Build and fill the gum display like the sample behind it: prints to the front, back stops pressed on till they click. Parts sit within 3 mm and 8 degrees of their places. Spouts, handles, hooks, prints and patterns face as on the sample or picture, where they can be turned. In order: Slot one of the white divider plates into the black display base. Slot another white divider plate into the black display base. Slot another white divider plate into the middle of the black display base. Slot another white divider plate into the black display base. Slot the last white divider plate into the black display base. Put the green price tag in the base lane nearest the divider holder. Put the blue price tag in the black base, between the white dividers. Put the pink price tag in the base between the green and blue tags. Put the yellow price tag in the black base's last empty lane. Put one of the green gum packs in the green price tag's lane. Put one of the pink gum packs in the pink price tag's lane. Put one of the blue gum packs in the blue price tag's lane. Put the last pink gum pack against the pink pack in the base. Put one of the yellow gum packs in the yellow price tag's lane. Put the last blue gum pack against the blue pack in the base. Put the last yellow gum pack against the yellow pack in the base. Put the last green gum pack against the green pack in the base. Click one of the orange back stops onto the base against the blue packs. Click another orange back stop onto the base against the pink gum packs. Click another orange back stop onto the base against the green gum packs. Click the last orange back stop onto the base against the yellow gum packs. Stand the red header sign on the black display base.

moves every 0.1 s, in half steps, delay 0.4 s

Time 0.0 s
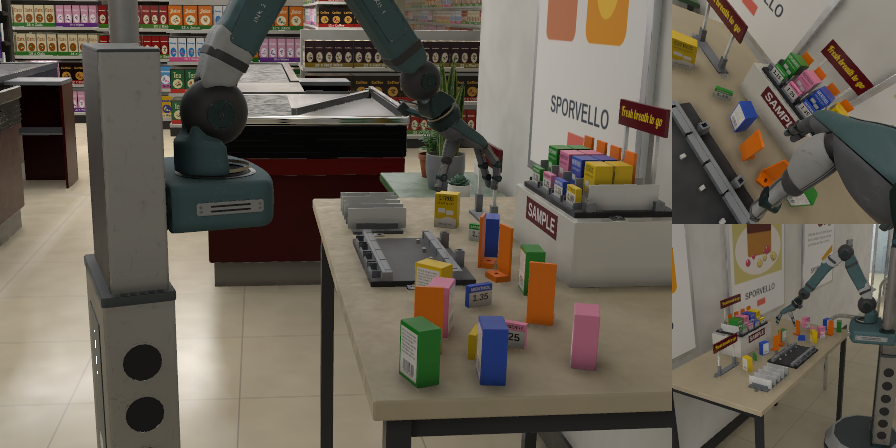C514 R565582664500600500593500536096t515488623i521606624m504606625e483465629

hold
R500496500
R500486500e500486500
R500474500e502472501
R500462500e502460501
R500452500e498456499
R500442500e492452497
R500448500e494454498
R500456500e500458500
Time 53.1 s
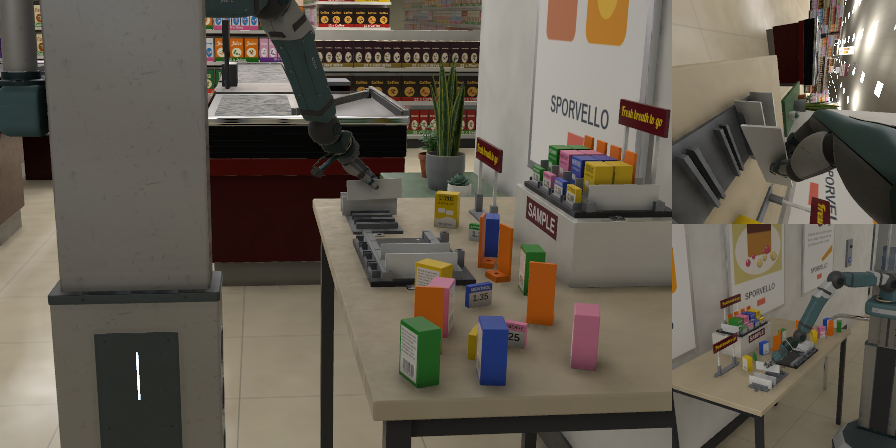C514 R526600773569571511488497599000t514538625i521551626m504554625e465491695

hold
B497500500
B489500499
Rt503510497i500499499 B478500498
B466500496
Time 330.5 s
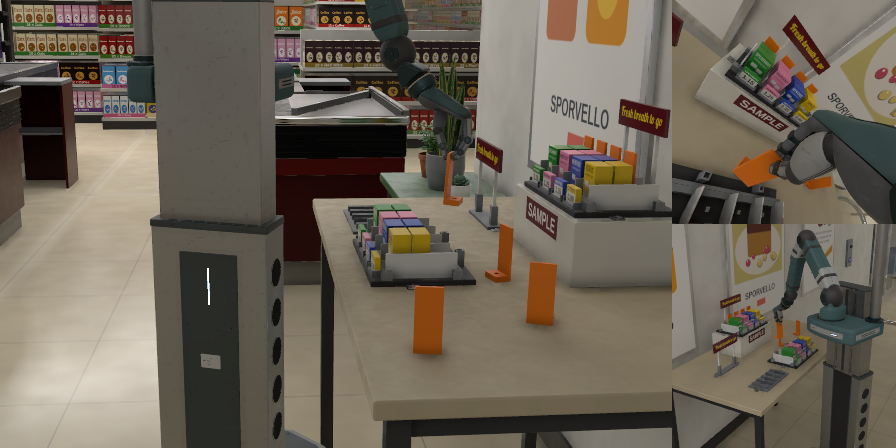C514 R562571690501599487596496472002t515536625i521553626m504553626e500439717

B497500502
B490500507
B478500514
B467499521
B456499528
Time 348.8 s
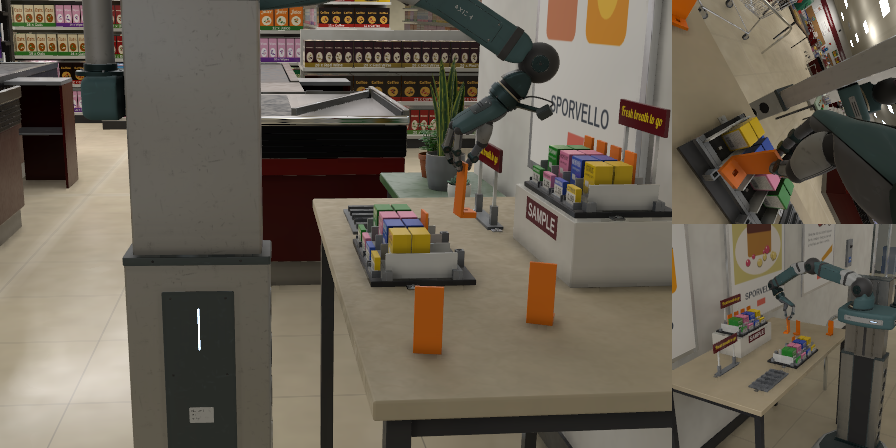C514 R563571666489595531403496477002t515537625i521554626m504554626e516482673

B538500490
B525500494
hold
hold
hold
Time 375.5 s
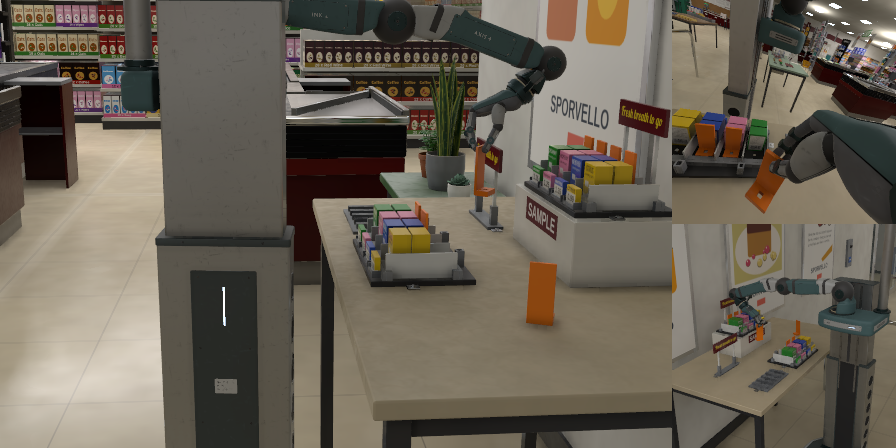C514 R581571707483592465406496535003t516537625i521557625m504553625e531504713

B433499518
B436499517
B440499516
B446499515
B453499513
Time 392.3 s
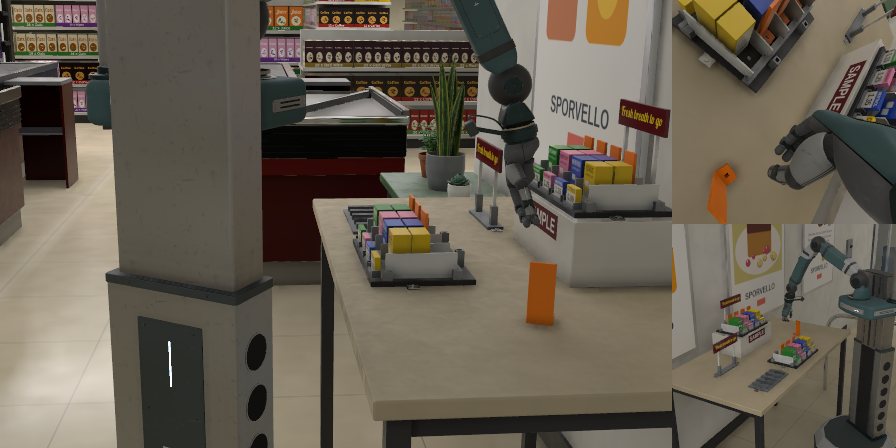C514 R588588616514578439521558579017t515531624i521563625m504563625e529456629

B481500516
B472499523
B464499529
B457499534
B451498538
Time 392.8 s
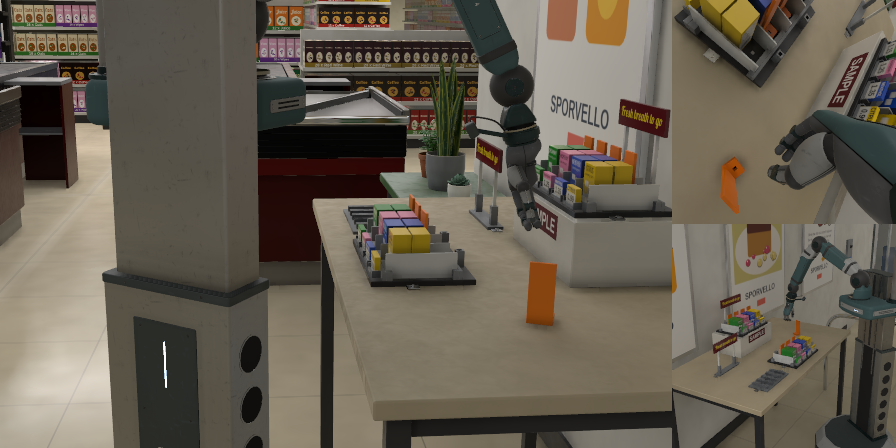C514 R586588615515578439521558579017t515531624i521563625m504563625e527456626

R498500499 B445498544
B439497548
B435497551
R500498500 B432497554
B429496555
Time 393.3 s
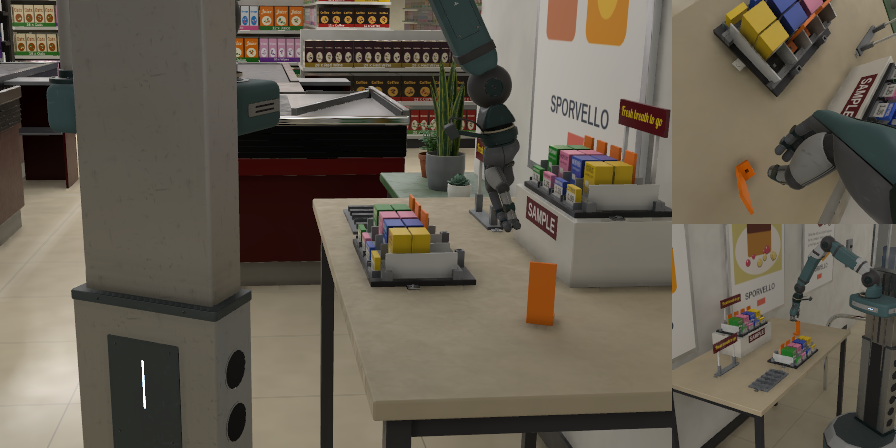C514 R575588612523578442510558581017t515531624i521563625m504563625e515456615

R500500500500498500500 B428496558
B428496556
B428496555
B430496555
B432496553
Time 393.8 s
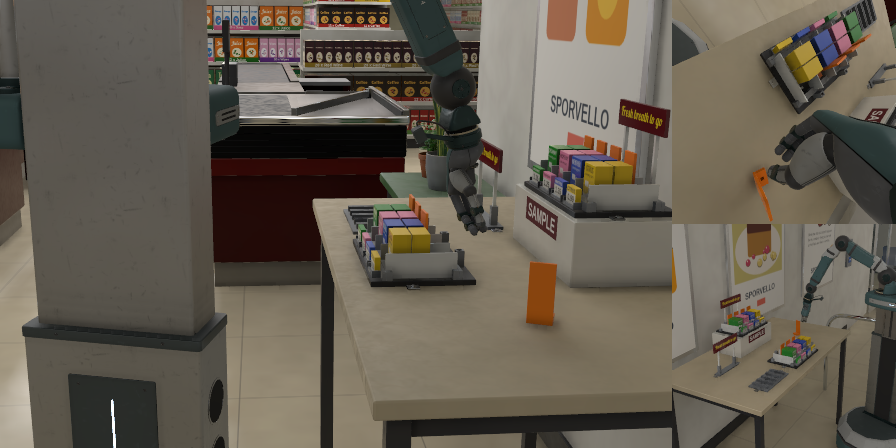C514 R559588604535578448493558581017t515531624i521563625m504563625e500456595

B436497549
B441497545
B446498542
B452498538
B458498533
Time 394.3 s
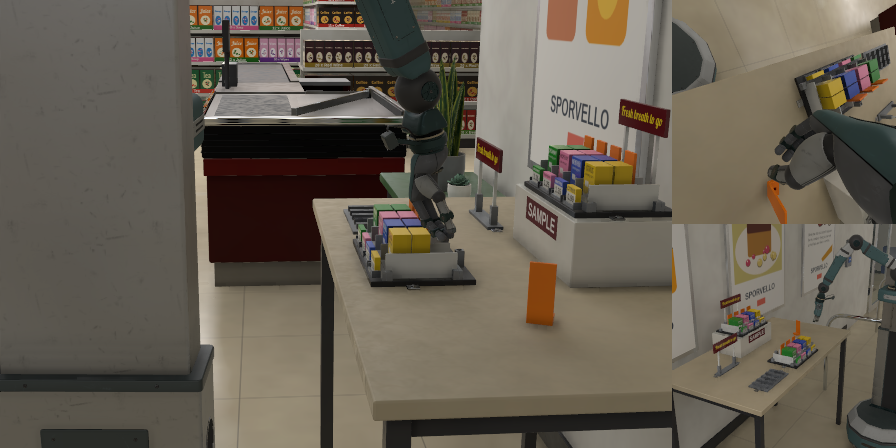C514 R544588591545578457475558578017t515531624i521563625m504563625e489455572

B466499527
B474499519
R502500501 B482499513
R502500501500502500500 B490499508
hold
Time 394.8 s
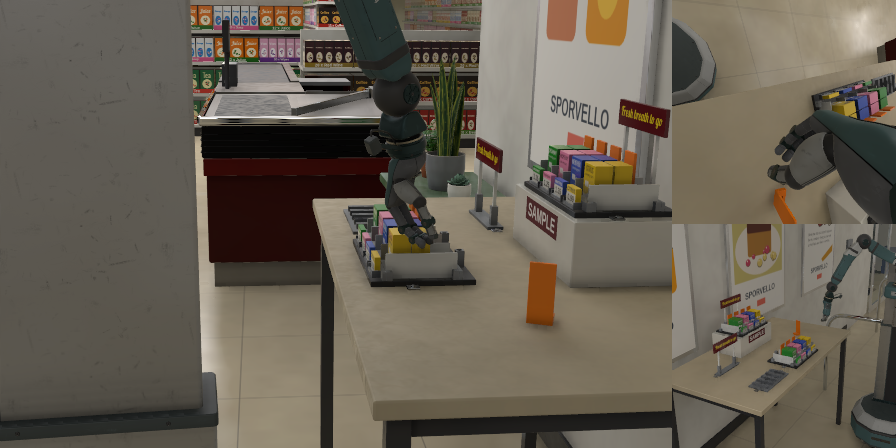C514 R537588582551578463466558574017t515531624i521563625m504563625e484455555

hold
hold
hold
hold
hold
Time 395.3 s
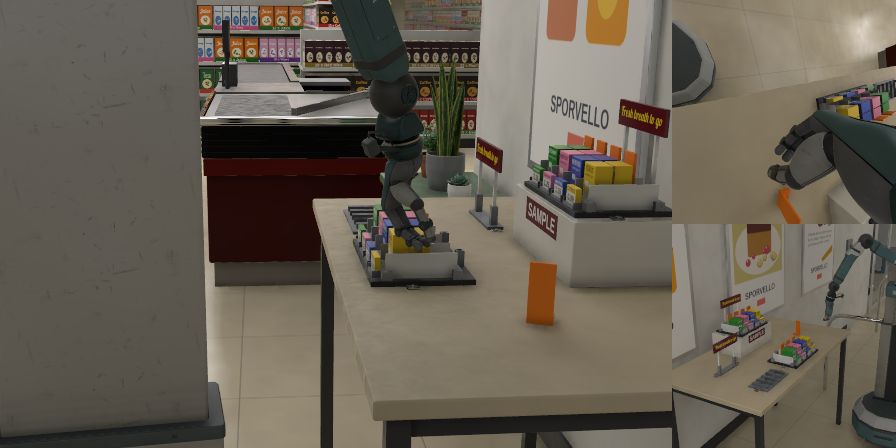C514 R536588581551578463465558574017t515531624i521563625m504563625e484455551

hold
R520500506506508494500 B500500500
R543500512515518488500
R568500517523526479500
R587500522531532475500
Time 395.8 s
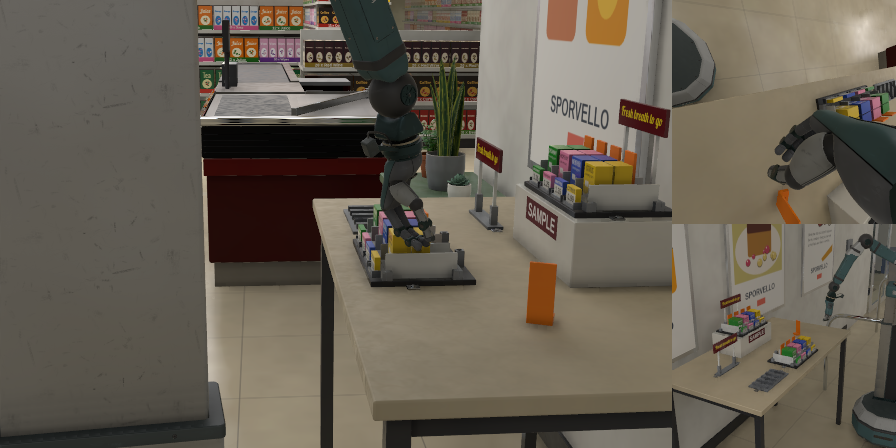C514 R536588581551578463465558574017t515531624i521563625m504563625e484455552

R597500524535536473500
R601502522538536472500
R602504520540534472500
R602506517540532472500
R598512512541530474500
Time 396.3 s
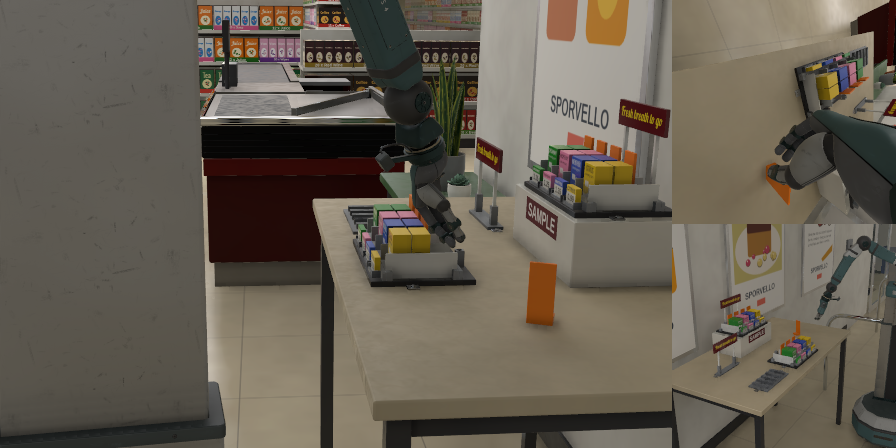C514 R557588587556576468499540592017t515531624i521563625m504563625e489461550

R590518509537526477500
R565524507528518483500
R538526504518510488500
R517516504
R503506502
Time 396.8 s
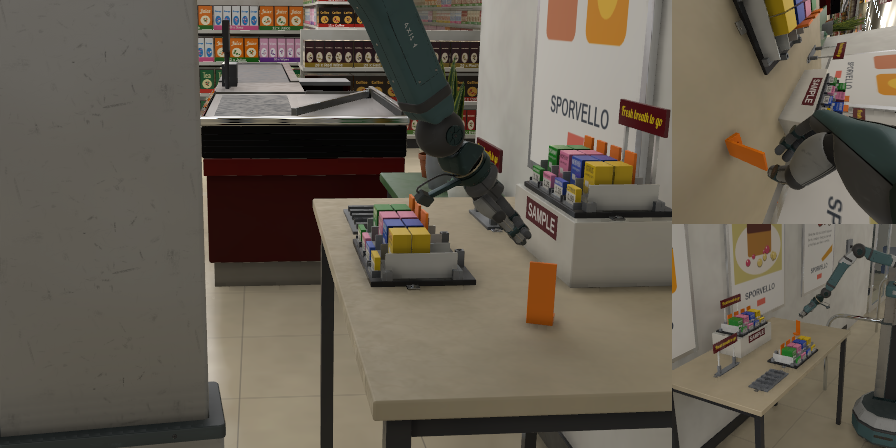C514 R581590590564573476528507596017t515531624i521563625m504563625e497476549

hold
hold
hold
hold
hold
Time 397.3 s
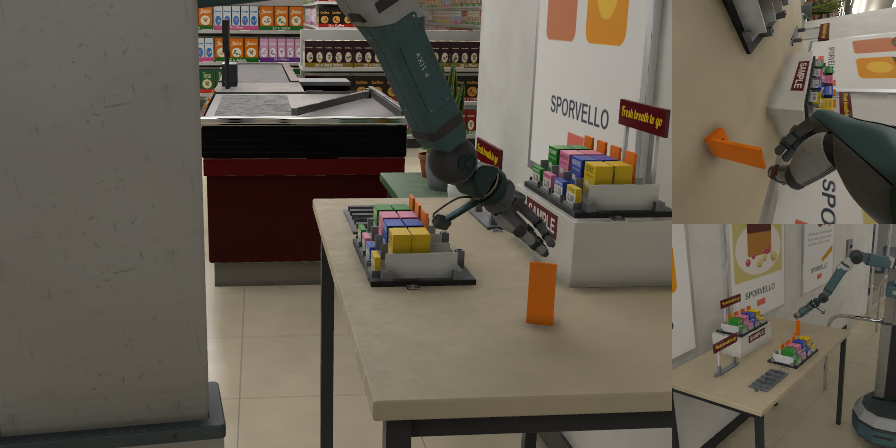C514 R586594591567571479532498595017t515531624i521563625m504563625e500482549

R501508498500498493500
R501516498496494488500
R499526497497496491500
R499532497499498494500
R499536497
R500532500
R499520502
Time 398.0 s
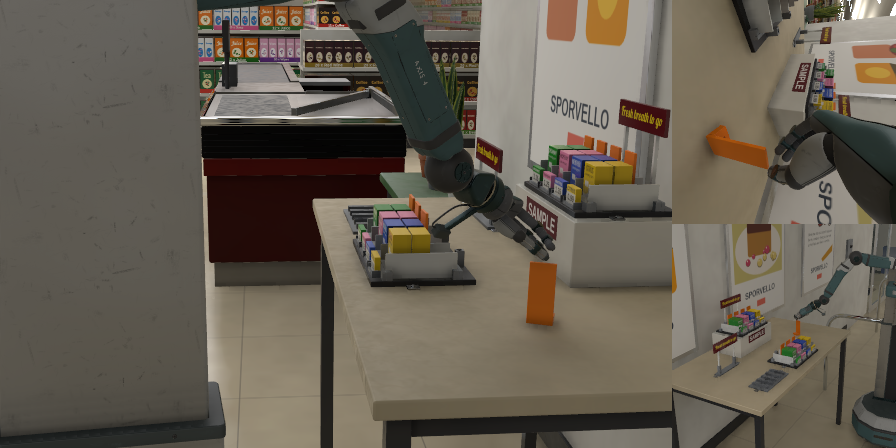C514 R587596591571567480529497596017t515531624i521563625m504563625e500486549

hold
hold
hold
Rt500505500i500496500m500496500
hold
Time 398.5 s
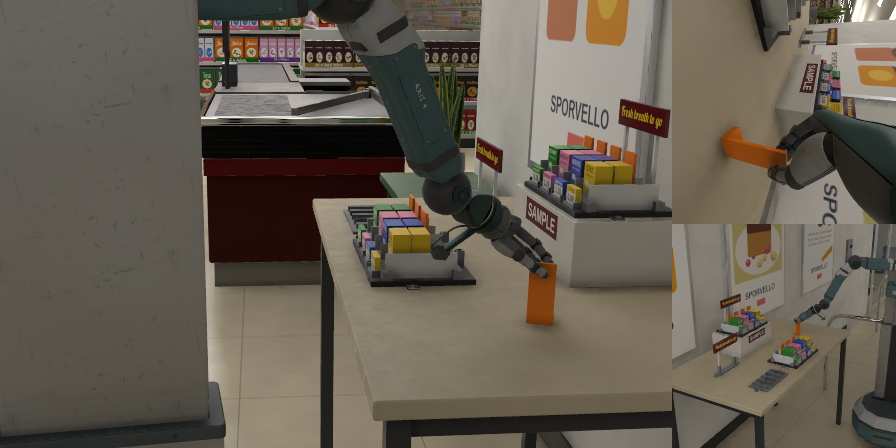C514 R587603591572566480529497596017t515531624i521563625m504563625e501492549

Rt500505500m500495500
Rt500505500i500496500m500495500
Rt500504500i500496500m500495500
Rt500504500i500496500m500495500
Rt500499500i500495500m499500500
Rt500504498i500499499m500499499
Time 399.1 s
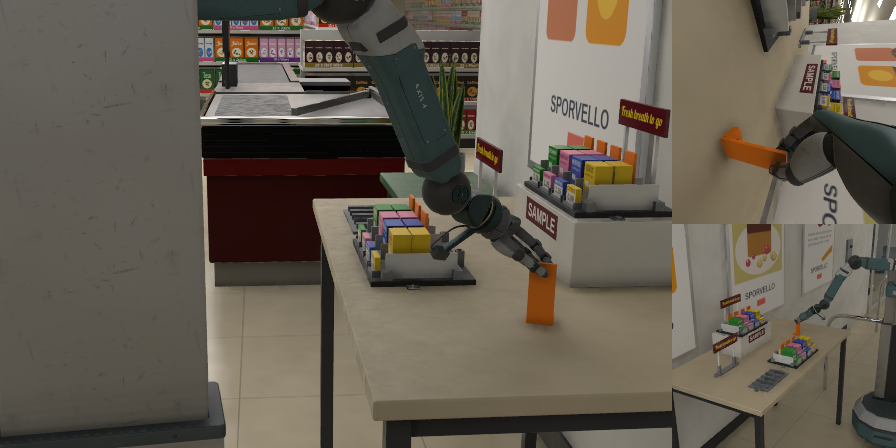C514 R587603591572566480529497596007t515536624i521558625m504557625e501492549

Rt501506498i500499499
Rt501508498i500499499m501498499
hold
Rt500505499i500497499m500497499
R500488500i500496499
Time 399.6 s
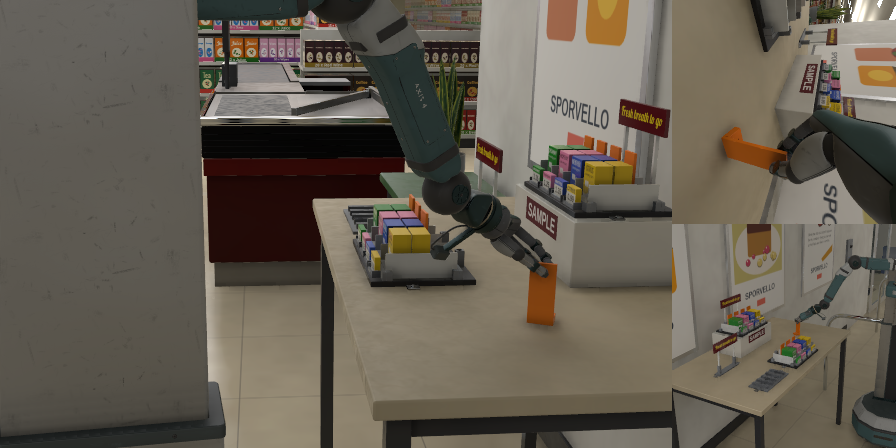C514 R587603591572566480529497596003t515537624i521556625m504555625e501492549

R500468500
R500440500
R500414500
R500406486500502500500
R501414460500506500500
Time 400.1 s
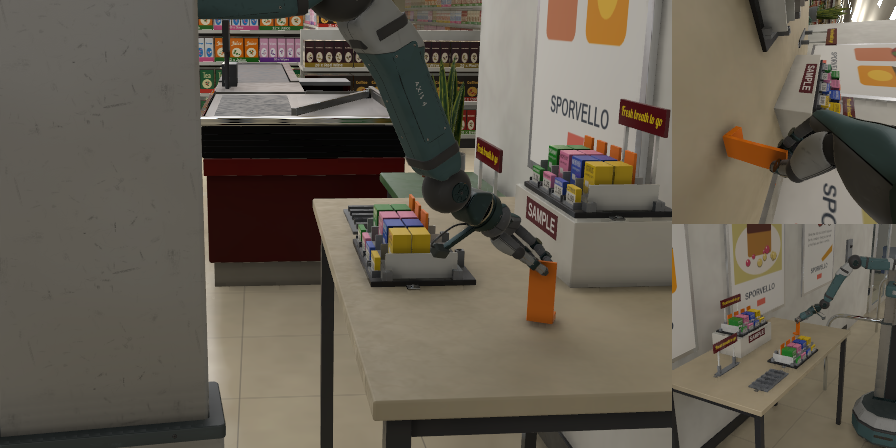C514 R587598591572566480529497596003t515538625i521556625m504555625e501489549

R500434431500510500500
R498456410500512500500
R494472397500514500500
R492480394500516500500
R487486393500516500500
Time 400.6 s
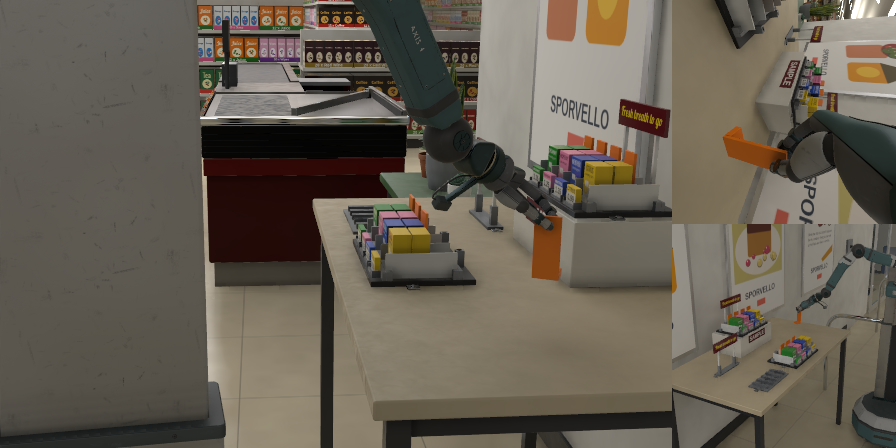C514 R586578581571566477534496594002t515538625i521556625m504555625e497469544

R484492394498516499500
R480494393498516499500
R477494394499516502500
R473496396499518502500
R468498400500516500500
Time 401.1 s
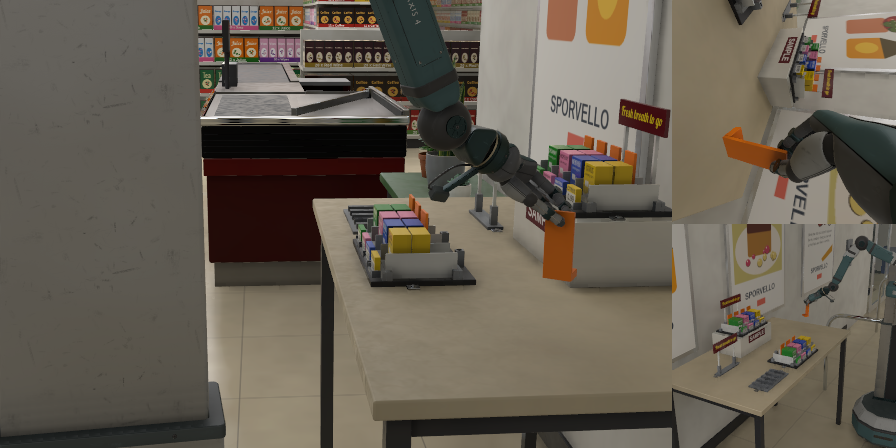C514 R583574556568566468545496589002t515538625i521556625m504555625e497459532

R470500415500514500500
R477500437500510500500
R488500461500506500500
R496500481
hold
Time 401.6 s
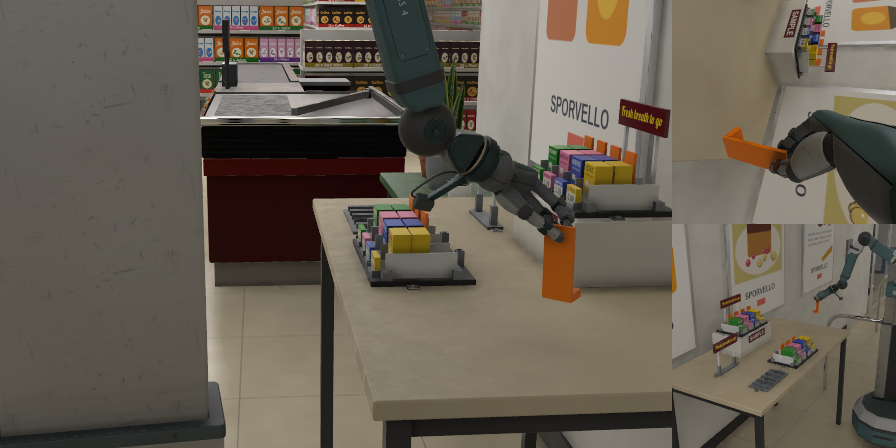C514 R575573529562566458558497581002t515538625i521556625m504555625e496454521

R499500497500500500500
hold
B501500499
B505500498
B510500497
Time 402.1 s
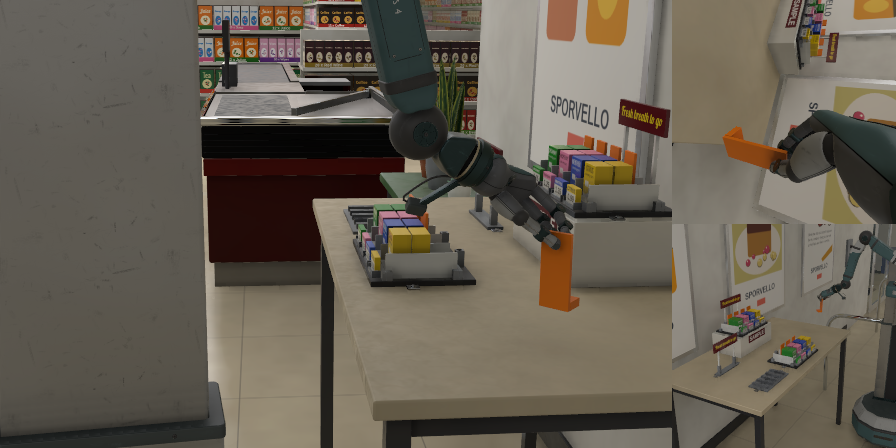C514 R574573525561566456560497580002t515538625i521556625m504555625e496453519

B516500495
B521500493
B526500491
B531500490
Rt501506498m500498499 B536500489
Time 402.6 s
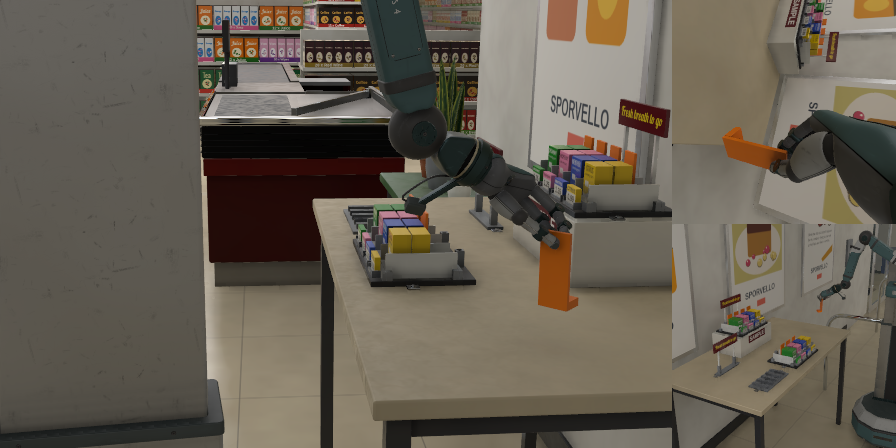C514 R573573528561566456561497579002t515538625i521556625m504555625e496453522

B541500487
B546499485
B550499482
B554499482
B558499482
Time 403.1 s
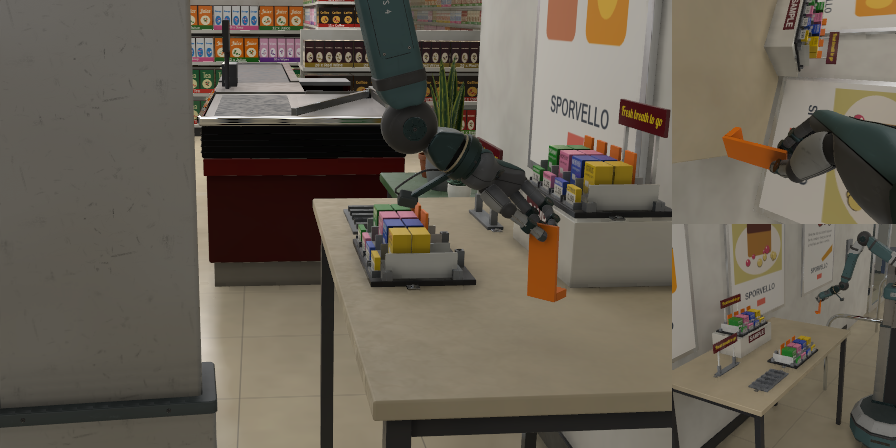C514 R571573539559566453564497577002t516538625i521556625m504555625e494453536

B561499480
B564499479
B567499477
B570498476
B571498475
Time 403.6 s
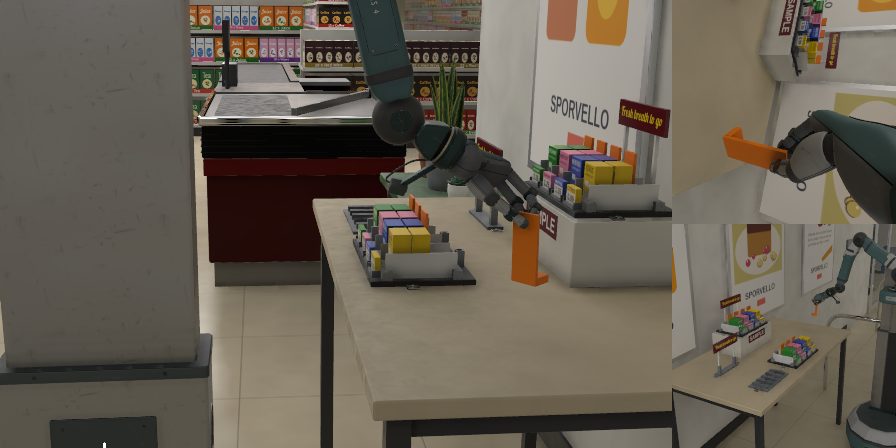C514 R569573558556566449569497572002t516538624i521556625m504555625e492453561

B574498476
R500500500 B574498477
B576498475
B576498475
B577498475
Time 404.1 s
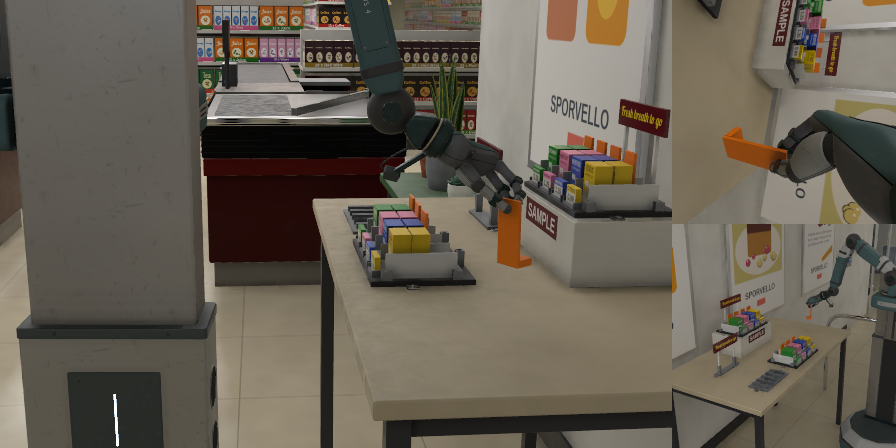C514 R569573582551566445575497566002t516538624i521556625m504555625e491453592

B576498475
B575498475
B574498476
B574498476
B572498477
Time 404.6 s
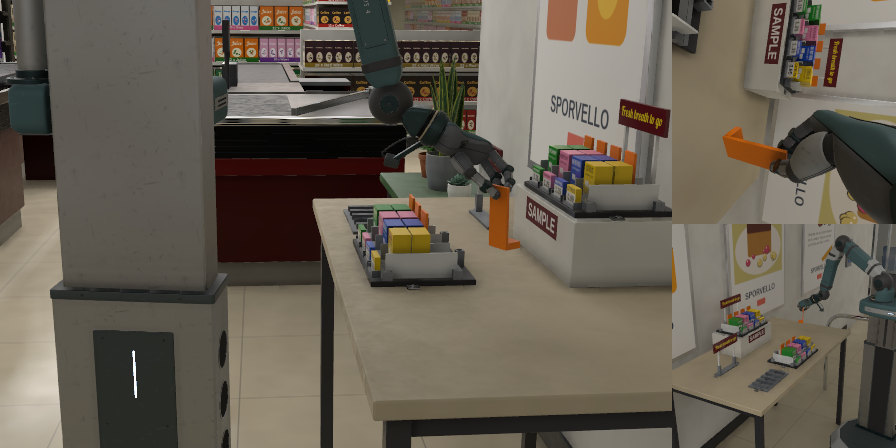C514 R570573608545566440581497558002t516538624i521556625m504555625e494453625

B569499478
B567499479
B564499478
B561499478
B557499480
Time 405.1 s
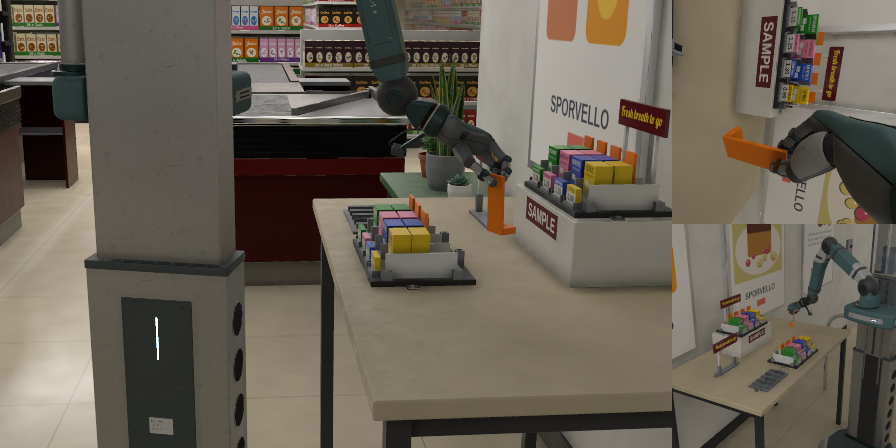C514 R575573636540566436587497550002t516538624i521556625m504555625e500453657

B553499482
R500500500 B549499484
B546499485
B541499486
B536499489
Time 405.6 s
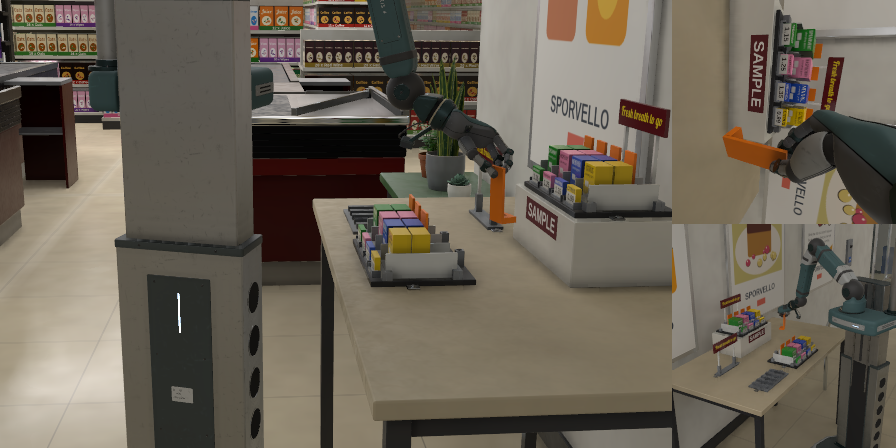C514 R579573655535566433590497543002t516538624i521556625m504555625e507453683

B531499491
B526499492
B520500494
B515500496
B510500496
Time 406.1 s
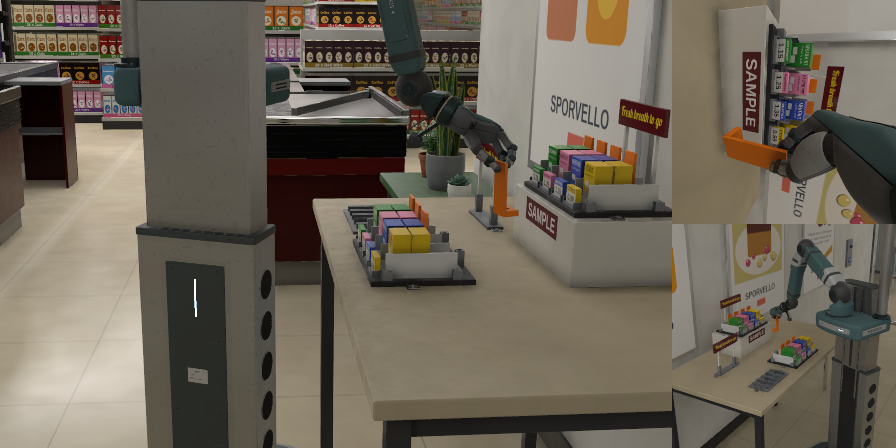C514 R583573668531566432592497539002t516538624i521556625m504555625e512453700

hold
hold
hold
hold
hold
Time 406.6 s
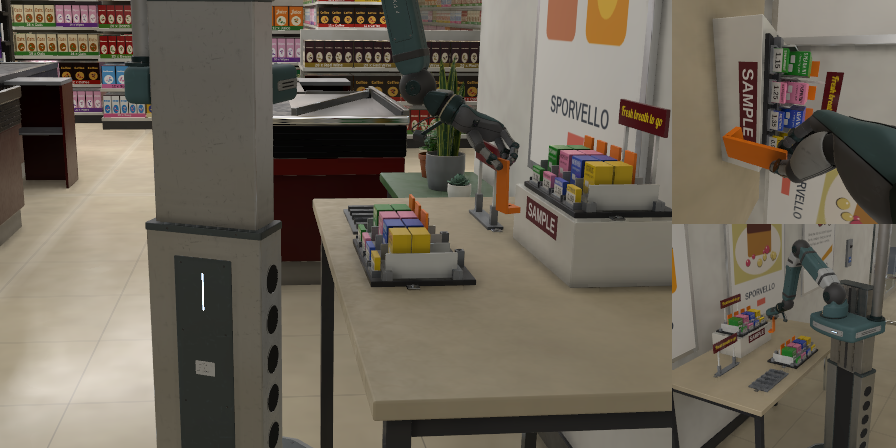C514 R585573672531566431592497538002t516538624i521556625m504555625e514453706

hold
hold
R483500489500502500500
R465498477499506502500
R442496464499510504500
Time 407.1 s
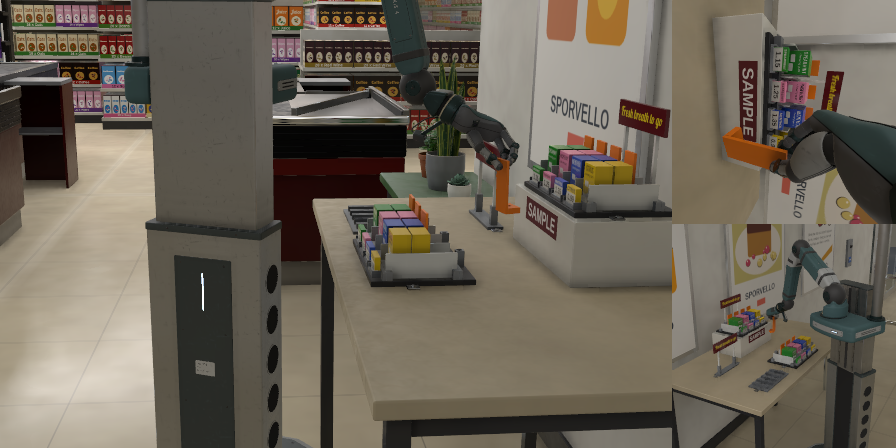C514 R584573671531566431592497538002t516538624i521556625m504555625e514453705

R423494456499514504500
R413496454499516504500
R410500455499516504500
R412508458500516507500
R418516465500514507500
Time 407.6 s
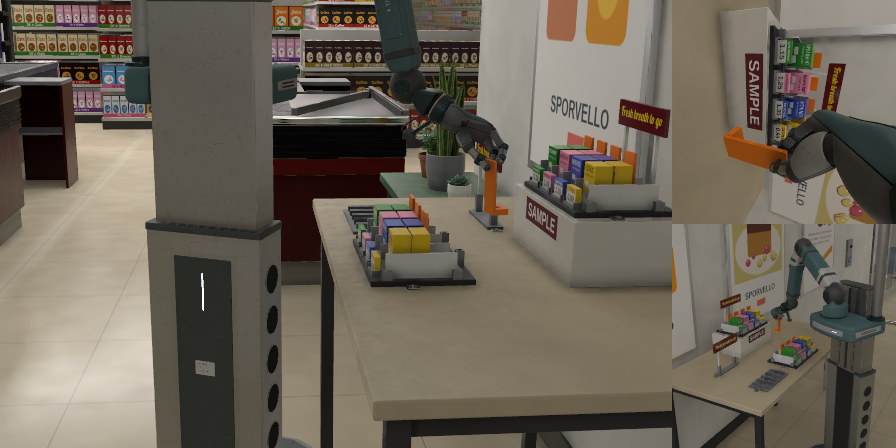C514 R573572665525566429595499532002t516538624i521556625m504555625e510450702

R445530478499510504500
R472544488
R489550495
R494550498
R494550498
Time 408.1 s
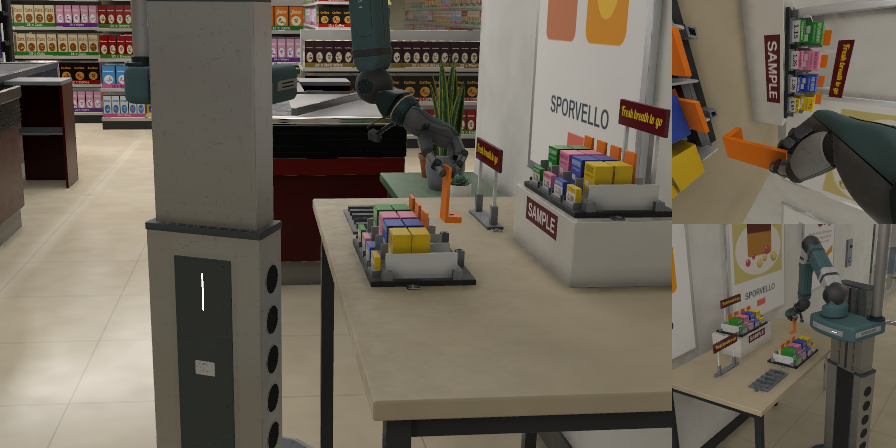C514 R552576656513567427598503520002t516538624i521556625m504555625e505450694

R493548500498500499500
R493544500
R494538501
R494522501
R497506501500500500500
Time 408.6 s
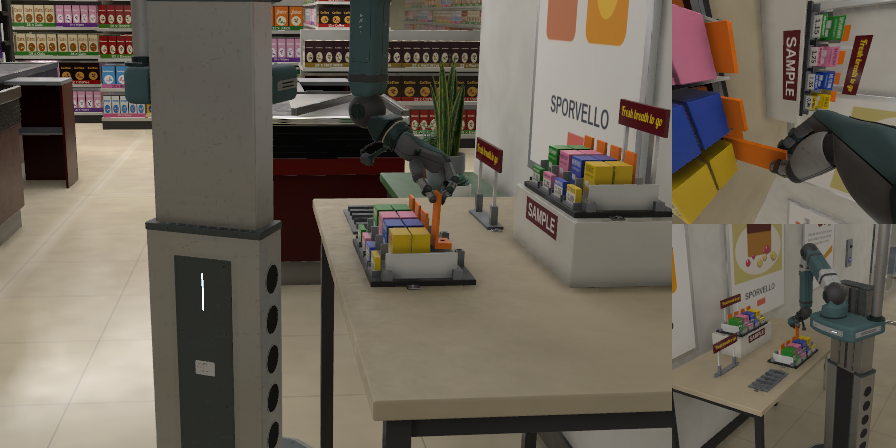C514 R550590655512566426598503519002t516538624i521556625m504555625e511462689

R500500500
hold
hold
hold
hold
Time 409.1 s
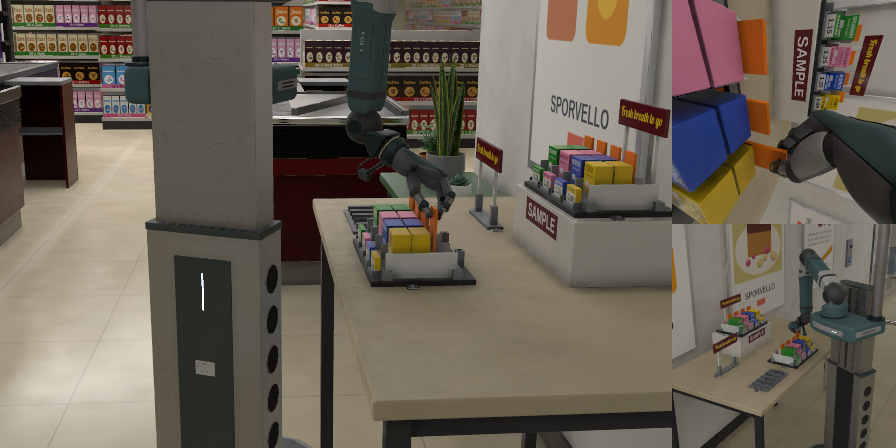C514 R549594655512566426598503519002t516538624i521556625m504555625e513467687

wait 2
R497502501
R497506501
R497514501
R497518501
R496516499
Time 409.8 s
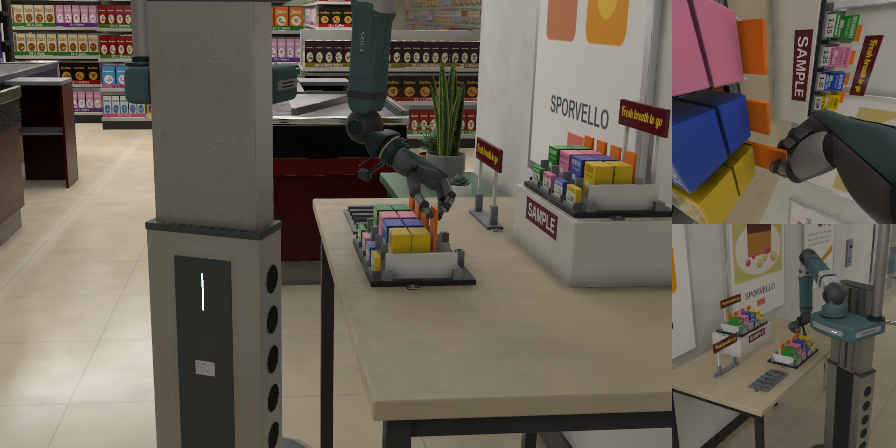C514 R549594655512566426598503519002t516538624i521556625m504555625e513467687

R492512497
R495506497500500500500
R498502499500500500500
hold
hold
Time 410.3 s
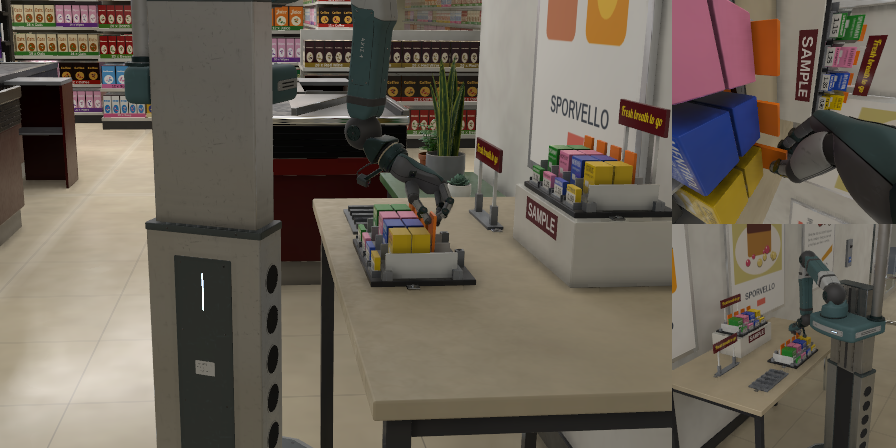C514 R548598655512566426598504519002t516538624i521556625m504555625e514471686

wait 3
Rt501517494i499489495m500495498
Rt504533484i498478489m501489495
Rt507546470i497469481m501484491
Rt507547468i497468480m501484491
hold
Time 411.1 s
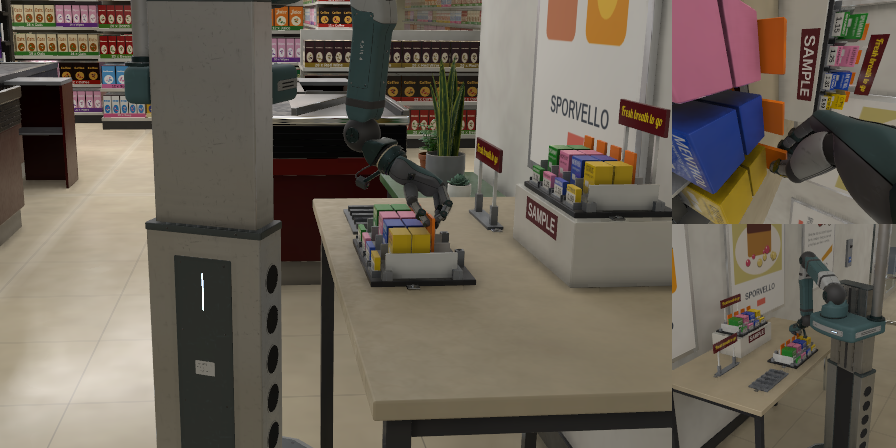C514 R548598655511566426598504518002t516538624i521556625m504555625e514471686

Rm499483491
hold
hold
R498506499
R498510499
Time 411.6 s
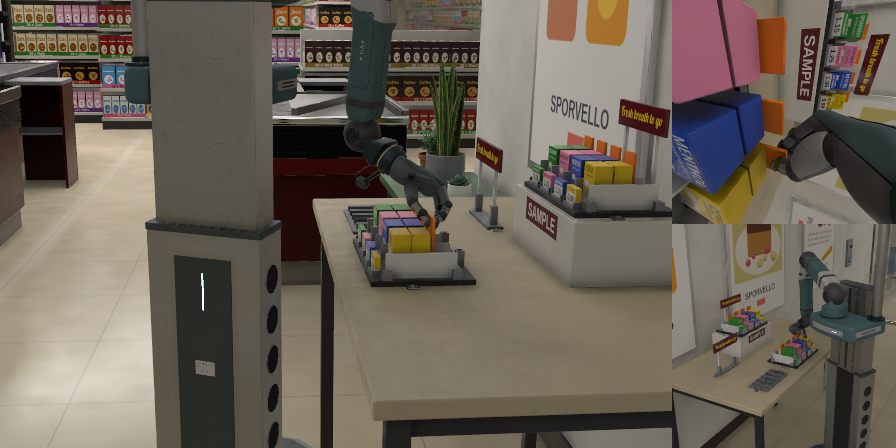C514 R548598655512566426598504518000t516541624i521555625m506554625e514471686

R499512497
R500510500
R499514502
R500518500
R500520500i497469481m500483490
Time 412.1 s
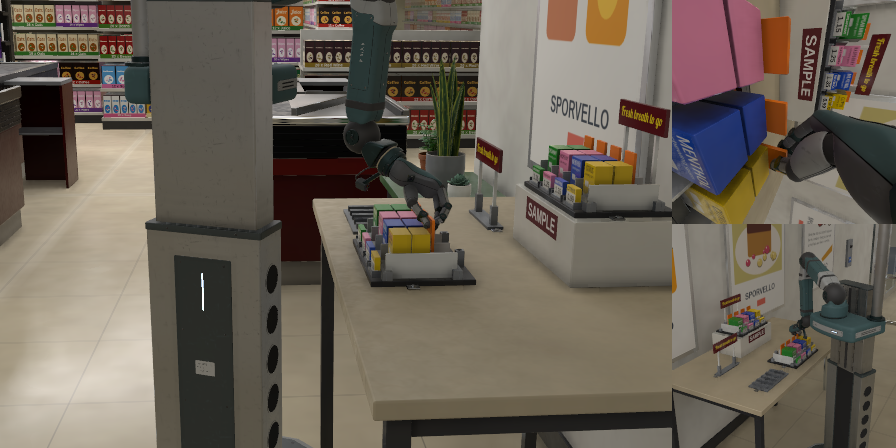C514 R548599654512566426598503518000t516540624i521555625m505554625e515473685

R499524502
R499528502
R500530500
hold
hold
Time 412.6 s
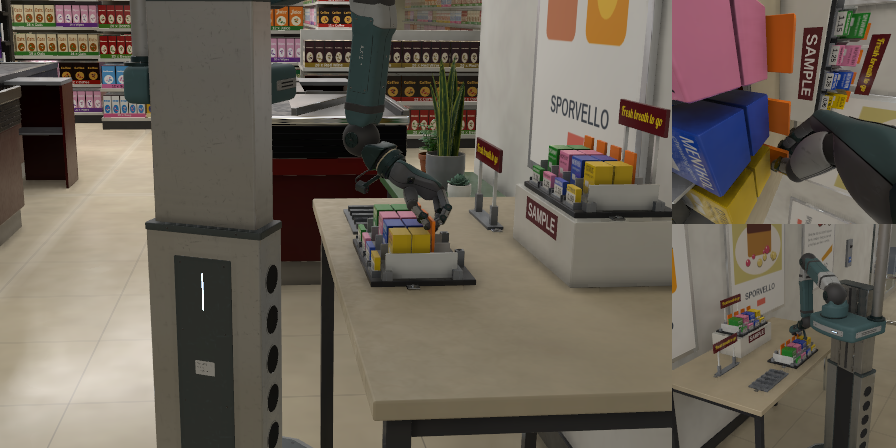C514 R548600654512565425598503518000t515540624i521555625m504554625e515474685

R500518500
R500510500
R500504500
R500500500
R500496500
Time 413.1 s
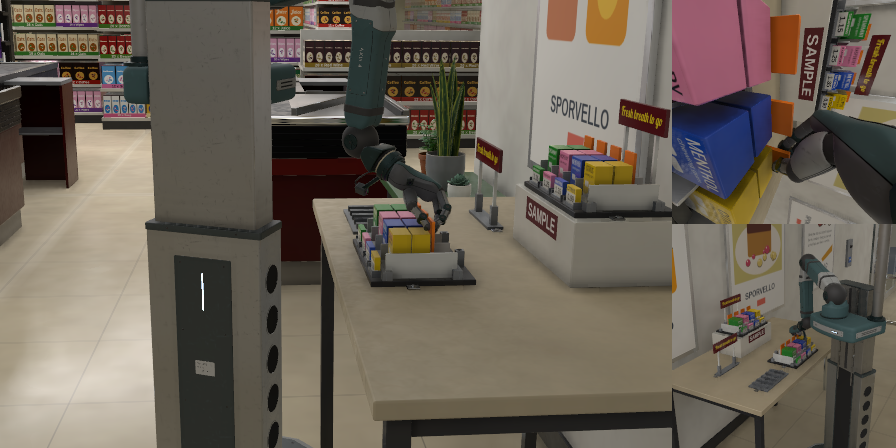C514 R548601655513565425598502518000t513540624i521555625m503554625e515474685

R500494500
hold
hold
R499500502500500500500
hold
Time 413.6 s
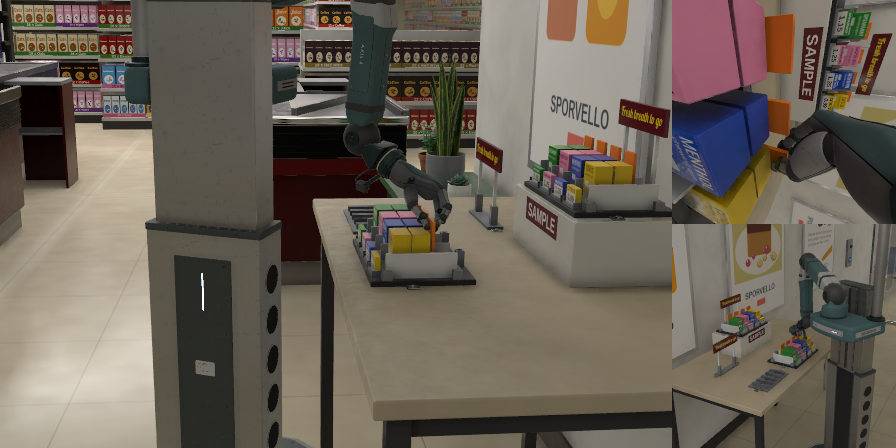C514 R548600654511566426598504518000t515540624i521555625m503554625e515473685

hold
hold
R500500500
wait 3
Rt504535480i498477488m502488493
Rt501511496i499493497m501496498
Rt500499500i500501500m499501500
Rt500497500i501503500m498503500
Rt500495500i501505500m499506500
Rt500493500i500508500m500508500
